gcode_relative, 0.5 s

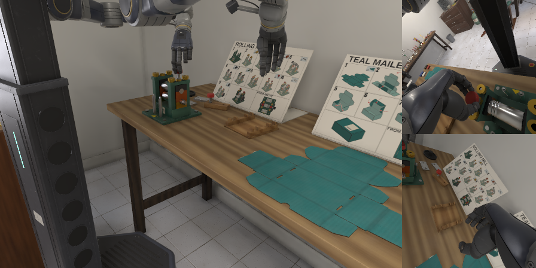R 375 -374 247, 0 0 -100, 94 35 0, 44, tips 15 17 124, 22 76 126, 4 76 126, -13 76 121, -27 78 109. L 409 -16 198, 0 0 -100, 84 55 0, 22, tips 20 -28 124, 23 -65 125, 5 -64 124, -10 -41 57, -22 -42 51. Base. Camera -405 -717 411, 74 54 -41, 59 -81 0

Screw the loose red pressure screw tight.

T1 G91 G1 X-0.3 Y0.0 Z0.1
T2 G91 G1 X0.3 Y0.3 Z0.2 A0.0 B-0.2 C-19.7 S5.3
T2 M100 (thumb) -2.8 -0.4 -0.1
T2 M100 (ring) -0.9 -1.5 -1.2
